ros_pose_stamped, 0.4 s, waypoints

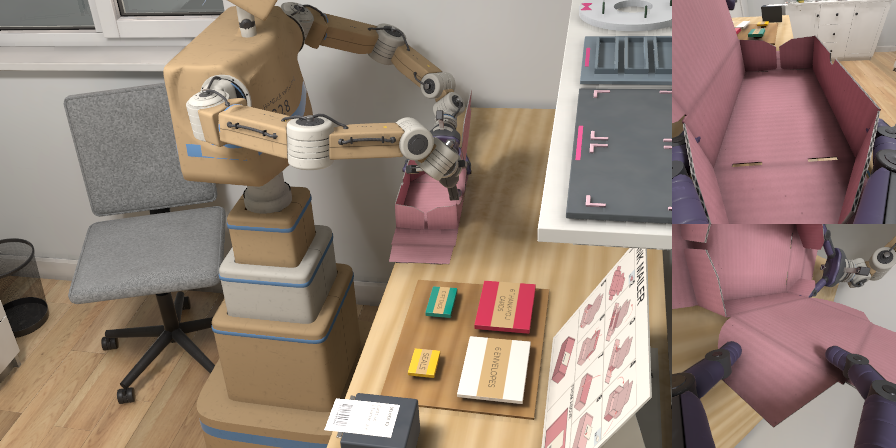R 530 -122 164, 2 82 -58, -12 58 81, 76, tips 0 -47 146, 0 46 146. L 439 98 43, 2 -96 -29, -100 -2 0, 126, tips 0 80 142, 0 -81 142. Base. Camera 845 -1853 1140, -29 80 -53, 96 27 -11
right_pose: {position: {x: 0.5303, y: -0.1222, z: 0.1642}, orientation: {x: -0.047, y: 0.887, z: 0.458, w: 0.035}}
right_gripper: {position: 0.0760}
right_thumb: {thumb_x: 0.0000, thumb_y: -0.0468, thumb_z: 0.1463}
right_index: {index_x: 0.0000, index_y: 0.0458, index_z: 0.1463}
left_pose: {position: {x: 0.4393, y: 0.0980, z: 0.0429}, orientation: {x: 0.574, y: -0.563, z: 0.423, w: 0.418}}
left_gripper: {position: 0.1261}
left_thumb: {thumb_x: 0.0000, thumb_y: 0.0799, thumb_z: 0.1424}
left_index: {index_x: 0.0000, index_y: -0.0806, index_z: 0.1420}
base: {forward: 0.0000, left: 0.0000, turn_left: 0.000}

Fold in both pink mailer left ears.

right_pose: {position: {x: 0.5193, y: -0.1565, z: 0.1642}, orientation: {x: 0.128, y: 0.878, z: 0.458, w: -0.055}}
right_gripper: {position: 0.0745}
right_thumb: {thumb_x: 0.0000, thumb_y: -0.0456, thumb_z: 0.1462}
right_index: {index_x: 0.0000, index_y: 0.0457, index_z: 0.1460}
left_pose: {position: {x: 0.4378, y: 0.0975, z: 0.0432}, orientation: {x: 0.573, y: -0.569, z: 0.418, w: 0.416}}
left_gripper: {position: 0.1258}
left_thumb: {thumb_x: 0.0000, thumb_y: 0.0749, thumb_z: 0.1444}
left_index: {index_x: 0.0000, index_y: -0.0656, index_z: 0.1480}
